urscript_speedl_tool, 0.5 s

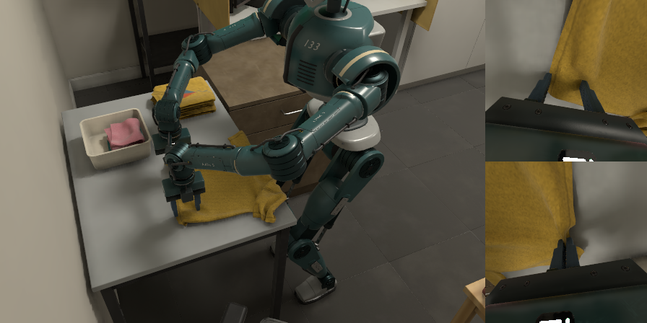R -216 943 1005, 0 100 1, -95 0 -32, 4. L -166 964 836, -1 100 1, 94 1 35, 55. Base. Camera 988, 0 68 73, 100 0 0

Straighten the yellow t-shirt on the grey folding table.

speedl(in_tool([0.000, 0.000, 0.000, 0.00, 0.00, 0.00]), a=5) # right
rq_move(249) # right
speedl(in_tool([0.000, 0.000, 0.014, 0.00, 0.00, 0.00]), a=5) # left
rq_move(134) # left
set_base([0.000, 0.000, 0.000])
